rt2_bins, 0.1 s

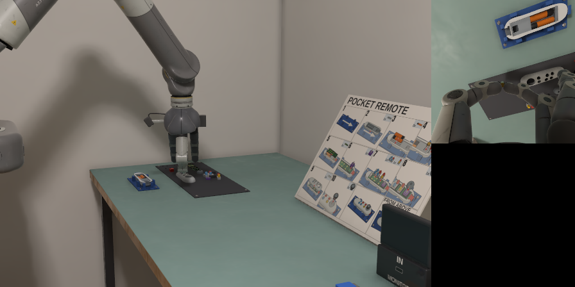R 586 79 55, 1 2 -100, 39 92 3, 2, tips 0 -15 158, 30 113 166, 0 11 161, -30 113 166. Camera 79 -1279 404, 40 90 -19, 91 -41 -1

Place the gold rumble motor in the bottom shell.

0 113 138 127 128 128 144 255 128 128 128 128 128 128 128 128 128 128 128 128
